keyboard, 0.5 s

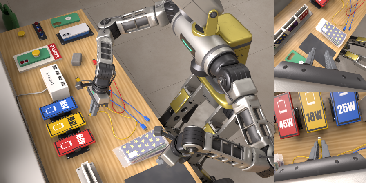R -215 1160 984, -30 94 -16, -44 1 90, 11. L 56 1041 681, -37 88 29, 61 0 79, 32. Base. Camera 1965, -2 73 69, 100 3 0

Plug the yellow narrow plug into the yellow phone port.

R> a13 f1 s7 x11
